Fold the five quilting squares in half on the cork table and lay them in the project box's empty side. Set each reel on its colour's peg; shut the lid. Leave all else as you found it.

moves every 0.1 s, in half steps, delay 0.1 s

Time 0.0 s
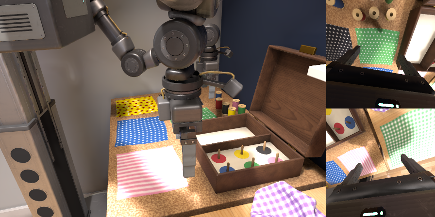C526 R508570340500600500506500400110e489480287 L540585455500600500506500400110e469555474

hold
E509500
E531502
E564503
E598505
E625506
E641507
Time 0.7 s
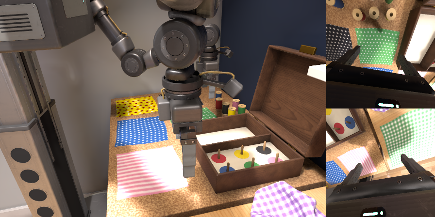C526 R508570340500600500506500400110e489480287 L540585455500600500506500400110e469555474

E643507
E632506
E607505
E572503
hold
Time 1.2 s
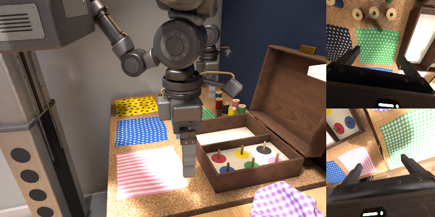C526 R508570340500600500506500400110e489480287 L540585455500600500506500400110e469555474

hold
hold
hold
hold
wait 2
E490502
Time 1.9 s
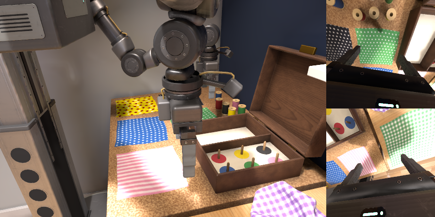C526 R508570340500600500506500400110e489480287 L540585455500600500506500400110e469555474

E465507
E431514
E398520
E377524
E372525
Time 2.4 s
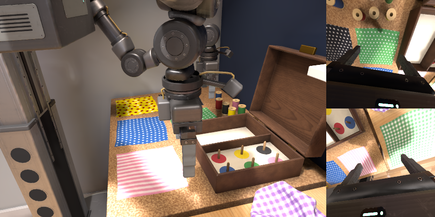C526 R508570340500600500506500400110e489480287 L540585455500600500506500400110e469555474

E386522
E417516
hold
hold
hold
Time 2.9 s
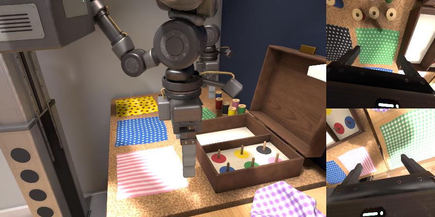C526 R508570340500600500506500400110e489480287 L540585455500600500506500400110e469555474

hold
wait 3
E500493
E500470
E500439
E500411
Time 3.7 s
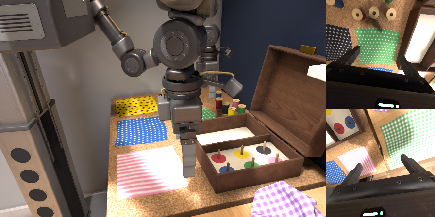C526 R508570340500600500506500400110e489480287 L540585455500600500506500400110e469555474

E500401
E500413
E500444
hold
hold
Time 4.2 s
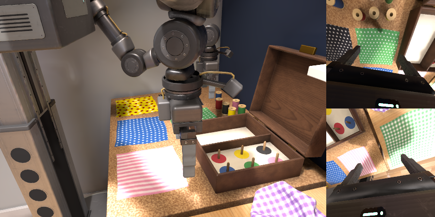C526 R508570340500600500506500400110e489480287 L540585455500600500506500400110e469555474

hold
hold
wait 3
R502502504
R503506512502498498500
R506512526504496494500
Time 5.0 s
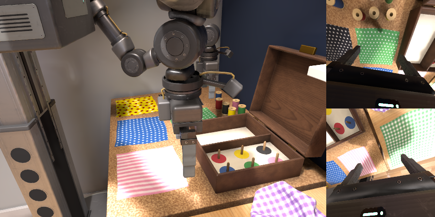C526 R508571341500600500507500400110e490481288 L540585455500600500506500400110e469555474

R509516541508494493500
R512522557511492491500e515534517
R514528571513490487500e517548523
R513532587517490485500e516556525
R510532601521492483500e516558529
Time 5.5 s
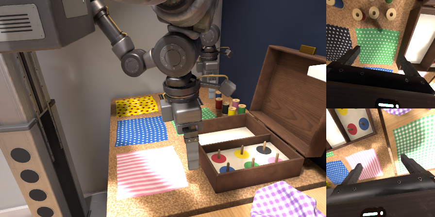C526 R511577355509599510514509401110e493489292 L540585455500600500506500400110e469555474

R507532615525494484500e514570533
R502532628527496482500e511584541
R497528636529500482500e505594542
R491522640533504482500e493600544
R485514639535510482500e481608545
